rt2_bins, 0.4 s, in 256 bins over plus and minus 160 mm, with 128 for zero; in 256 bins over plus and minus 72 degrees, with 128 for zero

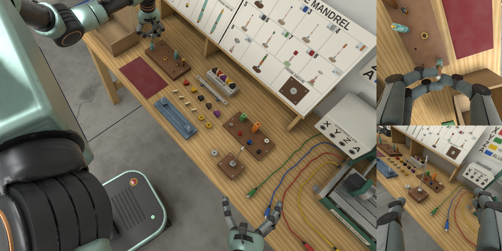R 408 -351 194, 75 55 -36, 66 -65 38, 126, tips 0 -75 146, 12 74 147, -12 74 147. L 510 431 108, 0 4 -100, -97 23 1, 0, tips 0 8 131, 12 -10 132, -12 1 128. Base. Camera 170 -336 927, 27 35 -90, 84 -54 4

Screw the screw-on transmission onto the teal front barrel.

0 128 128 128 128 128 128 0 128 128 128 128 128 128 128 128 128 128 128 128 128 128 127 255 128 128 128 128 128 128 128 128 128 128 128 128
